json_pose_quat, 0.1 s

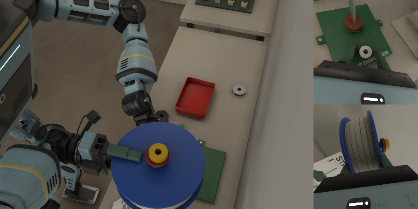R 537 -104 345, 100 6 0, 0 -1 100, 62. L 537 76 27, 58 -40 -71, -56 -83 1, 58. Base. Camera 717 -392 1020, -23 54 -81, 95 32 -5
{"right": {"position": [0.537, -0.104, 0.345], "rotation": [0.484, 0.486, 0.513, 0.516], "gripper": 0.062}, "left": {"position": [0.537, 0.076, 0.027], "rotation": [0.114, 0.885, -0.270, 0.363], "gripper": 0.058}, "base": [0.000, 0.000, 0.000]}

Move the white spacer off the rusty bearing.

{"right": {"position": [0.536, -0.104, 0.349], "rotation": [0.489, 0.481, 0.507, 0.522], "gripper": 0.022}, "left": {"position": [0.536, 0.076, 0.029], "rotation": [0.114, 0.884, -0.270, 0.364], "gripper": 0.060}}
